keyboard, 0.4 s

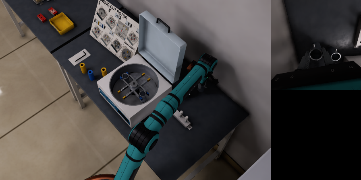R 317 1605 983, 0 100 0, -66 0 -75, 39. Base. Camera 1709, -4 86 51, 100 5 0

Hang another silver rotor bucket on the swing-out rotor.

> a19 r47 s92 e1 x38
